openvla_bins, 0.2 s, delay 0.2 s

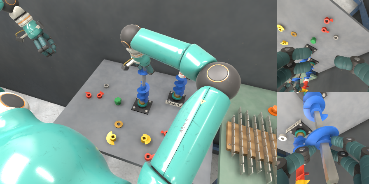R 31 -100 803, 22 32 92, -64 -66 38, 17, tips 0 -18 146, 12 20 146, -12 12 144. L -370 -177 824, 47 66 59, -19 -58 79, 32, tips 0 25 130, 12 -24 131, -12 -24 130. Base. Camera 763, 3 -69 -72

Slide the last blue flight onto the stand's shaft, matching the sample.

128 140 140 128 128 128 5 128 128 128 128 129 129 128 128 128 128 128 128 128 128 128 66 128 128 128 128 128 128 128 128 128 128 128 128
